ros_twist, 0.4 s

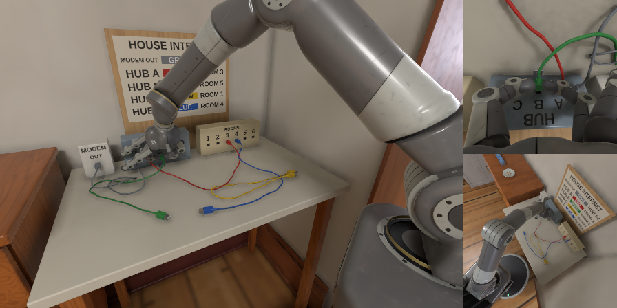R 811 -11 870, 47 -16 -87, 42 91 6, 11, tips 0 -20 158, 30 126 155, 0 14 161, -30 126 156. Base. Camera 164 402 1223, 55 -72 -42, -79 -61 1

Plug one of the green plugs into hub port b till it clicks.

twist: {linear: {x: 0.030, y: -0.015, z: 0.001}, angular: {x: -0.05, y: 0.02, z: -0.03}}
gripper: {position: 0.000}
thumb: {thumb_x: 0.000, thumb_y: 0.000, thumb_z: 0.000}
index: {index_x: 0.000, index_y: 0.000, index_z: 0.000}
middle: {middle_x: 0.000, middle_y: 0.000, middle_z: 0.000}
ring: {ring_x: 0.000, ring_y: 0.000, ring_z: 0.000}
cmd_vel: {linear: {x: 0.000, y: 0.000}, angular: {z: 0.000}}
